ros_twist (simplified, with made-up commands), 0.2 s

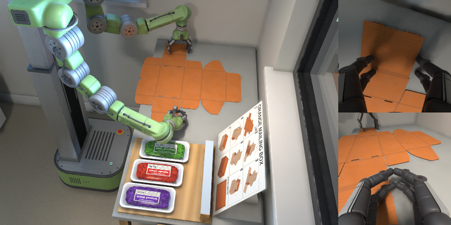R 562 -149 807, 23 86 -46, 97 -26 0, 0, tips 18 -9 146, 18 5 146, -18 9 146, -18 -4 145. L 498 375 797, -5 0 -100, 97 25 -5, 91, tips 18 54 147, 18 -53 147, -18 -53 147, -18 57 146. Base. Camera 642 -1274 2104, -8 66 -75, 99 13 1

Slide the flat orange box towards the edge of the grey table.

right_twist: {linear: {x: -0.014, y: 0.001, z: 0.009}, angular: {x: 0.00, y: 0.00, z: 0.00}}
right_gripper: {position: 0.000}
right_thumb: {thumb_x: 0.000, thumb_y: 0.000, thumb_z: 0.000}
right_index: {index_x: 0.000, index_y: 0.000, index_z: 0.000}
right_middle: {middle_x: 0.000, middle_y: 0.000, middle_z: 0.000}
right_ring: {ring_x: 0.000, ring_y: 0.000, ring_z: 0.000}
left_twist: {linear: {x: -0.013, y: 0.000, z: 0.008}, angular: {x: 0.00, y: -0.02, z: 0.00}}
left_gripper: {position: 0.090}
left_thumb: {thumb_x: 0.000, thumb_y: 0.000, thumb_z: 0.000}
left_index: {index_x: 0.000, index_y: 0.000, index_z: 0.000}
left_middle: {middle_x: 0.000, middle_y: 0.000, middle_z: 0.000}
left_ring: {ring_x: 0.000, ring_y: -0.007, ring_z: 0.003}
cmd_vel: {linear: {x: -0.238, y: 0.000}, angular: {z: 0.00}}
